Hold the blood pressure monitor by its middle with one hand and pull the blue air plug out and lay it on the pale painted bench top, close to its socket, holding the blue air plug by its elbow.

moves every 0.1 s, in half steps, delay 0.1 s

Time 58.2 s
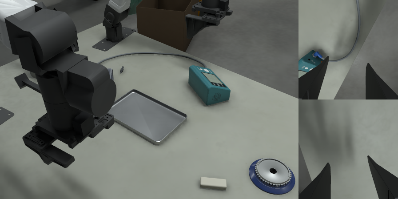C538 R454612355500600502554499584075 L533614479499600499554501584075

hold
R507498509501502496500 L503502494500504500500
R518496527502506490492 L507506483500508498500
R535494555501512480500 L511508470499516496500
R556494585506520468493 L514510456499524494500
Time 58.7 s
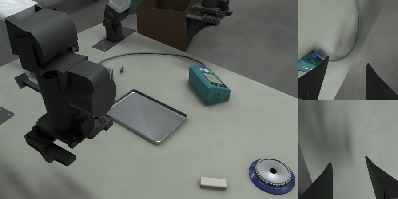C538 R454613356501600502555498583067 L533614478499600499554501584075

R577488617507528459500 L514510444499532492500
R596482637507534448493 L511512435500538490500
R609482645510540443500 L510512433500540490500
R614484648510544441493 L510510433500542490500
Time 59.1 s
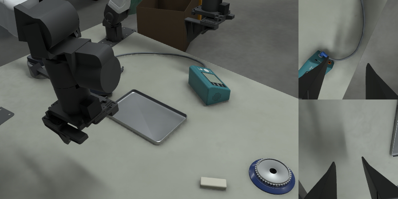C538 R462612372515599503561488579053 L533615471502600499565500576075

R619488647510548441500 L509510435499542492500
R622490641511550439494 L507510436499544492500
R624490639511552439500 L504510440501544494500
R625488635511552437493 L500512441501544494500
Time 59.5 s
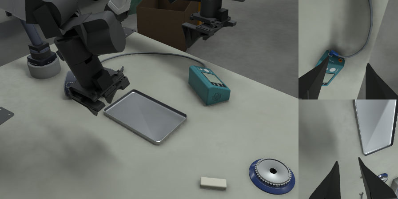C538 R473613392535594504568472568040 L533615463504600497577498564075

R625498631510554441500 L497510445503544494500
R626512630510554443496 L493510448505544497500
R624518629510554443500 L495510448507542497500
R622518627510554443500 L496510451507542497500
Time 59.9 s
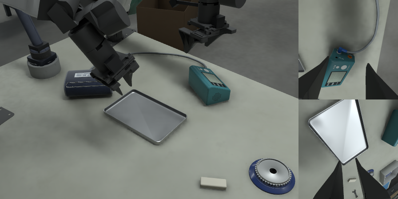C538 R486616412553585500570455556029 L532616456506600496587497550075

R624520625510556441500 L498510455507538497500
R625524623510556441500 L498510465504532499500
R623520619513556439500 L498508477504524499500
R624510617513554437500 L500508488
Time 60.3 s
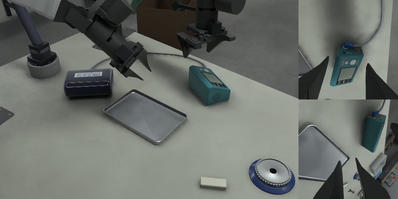C538 R499619431570571493567439542029 L532616450507600496593495537075

R620508614515552436500
R618510612516552434500
R612502603515548436500
R595494584514542442500
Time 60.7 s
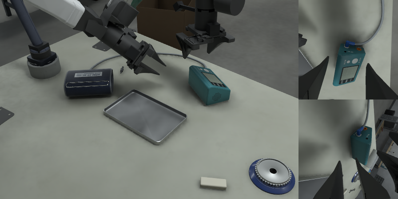C538 R510626448580557482559425529029 L532616449507600496594495535075

R571488557512534453500
R550480527510526465500
R535476508508520475500
hold
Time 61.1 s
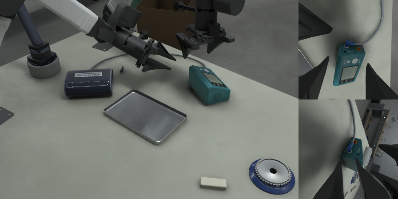C538 R517627455586545475550416520029 L532616449507600496594495535075

hold
R513498504503504492500 L509512485500504498500
R507514505500500500500 L518518467493504493500
R510524504 L526532446488504488500
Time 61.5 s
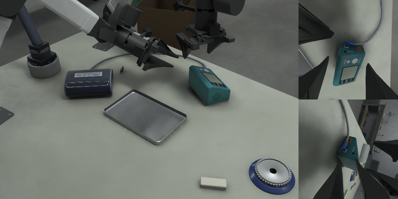C538 R518625455587542474548414518029 L532616449507600495594495535075

R516528499498500502500 L533548425481506482500
R523530494498502500500 L537562413479506480500
R532526491498504498500 L537574417481504482500
R536520490499506496500 L538582436
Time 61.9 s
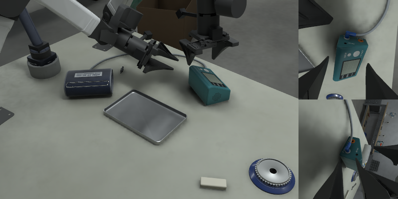C538 R518629454586544473549415518029 L535620441514598487594491533075

R541514489499506494500 L539580460
R541512487497506491500 L540572481497500495500
R539512486497506493500 L536562494
R539514488 L526556501498502500500
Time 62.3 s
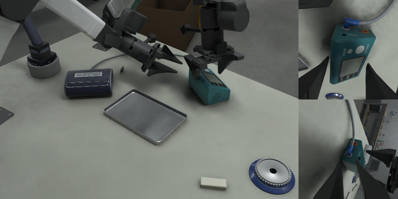C538 R522631453586543472548414518029 L539628436516597484594490533075

R538514490497502495500 L522556504
R536512490 L513562504499502504500
R534512490499500496500 L510570502499500506500
R532512491500500498500 L508570501499500508500
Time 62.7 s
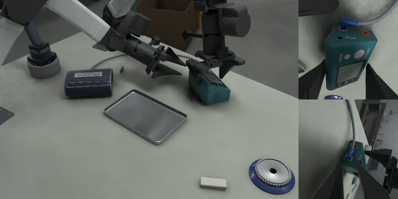C538 R525632453586542470548414518029 L540632436515597482594491533075

R527512495 L506568501498500510491
L504554501
R518508501 L502542500
L502538502
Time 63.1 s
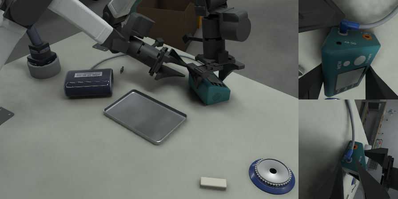C538 R527632452586541470548414518029 L540634436514597481594493533074

L502538502501500506490
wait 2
R513518496499498504500
R514526490497498508500
R523532486496498510500
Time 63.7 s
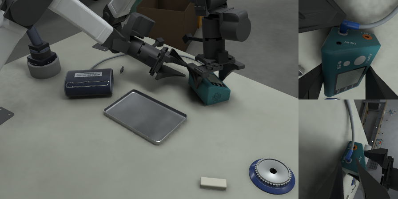C538 R527633452586541470548414518029 L540634436514597481594493533074

R530538481
R530540481
R527540484
hold
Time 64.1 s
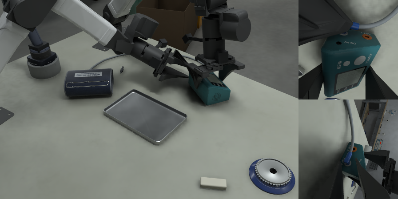C538 R531634450586542470548414518029 L540634436514597481594493533074

hold
hold
R505520495497498508479
R505520495
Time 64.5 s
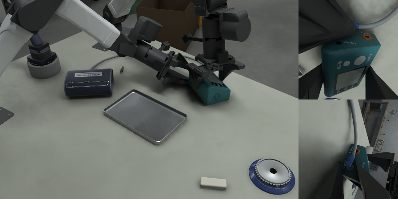C538 R532635450585543470549415519029 L540634436514597481594493533074

hold
R503522492497500506500 L500538502
R503520492
R501512494500500502497
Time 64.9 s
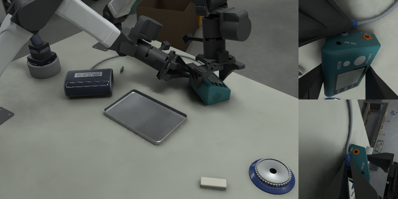C538 R532635450585543471549415519010 L540634436514597481594493533074

R499504496500502500500
R499502496
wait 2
R494504533506490501500 L487552514510500512500
R489506573512478502500 L476568522515500517500
R478502614518466503500 L470588519517500519500
R470498651524454504500 L468606511515502521500
R458494682528444505500 L471610501511502520500
R447490708532436504500 L475610492507502519500
R441488721534430504500 L480610486503502517500
R437488731534428504500 L482608485
R438488727534428504500 L482608485501502516500
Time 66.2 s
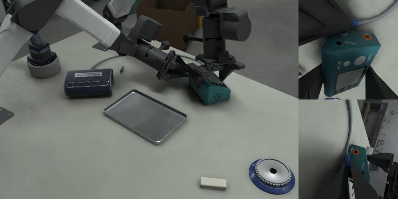C538 R531635454586543474549415519010 L539634435513597481594494533074

R447488702532434506500 L482606487503502517500
R481494584516472503500 L480598499507500517500
R525502460500508500500 L480586511511500516500
R551508385490532498500 L483564515512500514500
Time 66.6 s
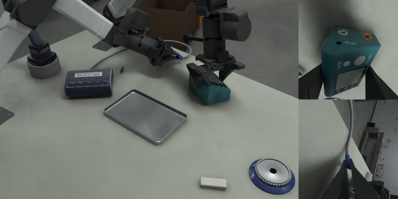C538 R522634480588547504545414523010 L539634435513597481594494532074

R556510351484544497500 L487544516510498510500
R548512366484542497500 L489540516
L487540516
hold
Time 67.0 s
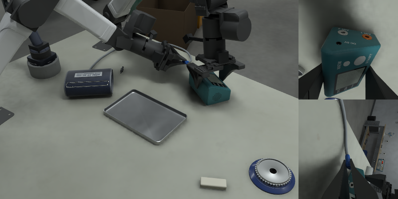C538 R529634465589545490547414519010 L540634436513597481594493533074

R503514472491512503500
hold
hold
hold
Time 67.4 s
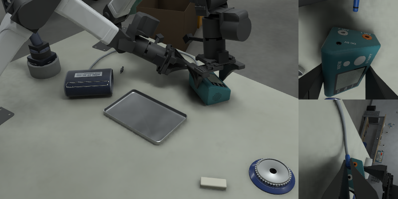C538 R531634461588544484547413519010 L540634436514597481594493533074

R499520492498504502500
R501524496500502498500
R497536495500502500500
R495550493500502500509
R491558492497502504500
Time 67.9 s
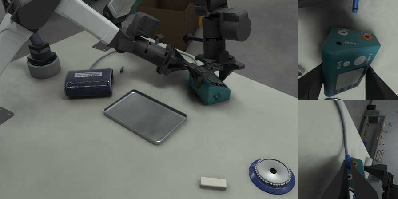C538 R531634461589543484546413518012 L540634436514597481594493533074

R488564490
R488558490495502507500
hold
hold
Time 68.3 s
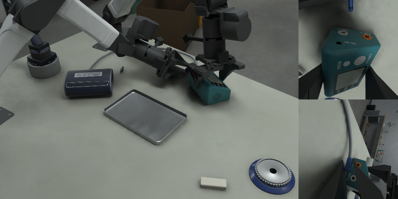C538 R530637461589544484546413518019 L540634436514597481594493533074

hold
hold
R489514492500502500500 L493522507505500505510
R485490493501502496504 L498504500502500502500
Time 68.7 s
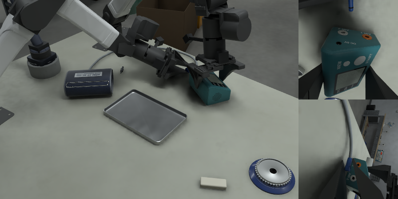C538 R530637461589543484546413518019 L540634436514597481594493533074

R471480489 L500500498500500500500
R452476484500500498508
R428462471
R408452460498500502511 L500496498
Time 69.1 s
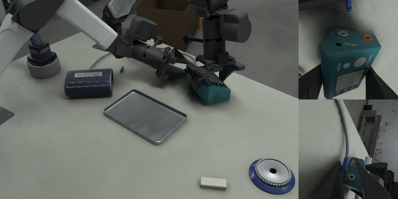C538 R528635460590542485544412516030 L540634436513597481594493533075

R391434449497500504500 L500490498500500502500
R380434441495500507505 L498476498
R396426445 L496442499498498502500
R417430453498500502500 L492402499494498499500
